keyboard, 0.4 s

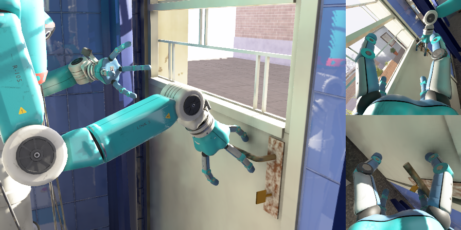R 133 312 781, 54 74 41, 60 0 -80, 111, tips 0 -63 124, 63 0 124, 0 62 124, -61 0 124. L -119 138 1017, 79 -9 -60, -60 2 -80, 126, tips 0 73 123, 73 0 123, 0 -73 123, -73 0 123. Camera 1095, 0 25 97, 100 0 0

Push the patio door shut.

R> a18 r28 s14 z15 thumb 0 -2 0 index 2 0 0 middle 0 3 0 ring -2 0 0
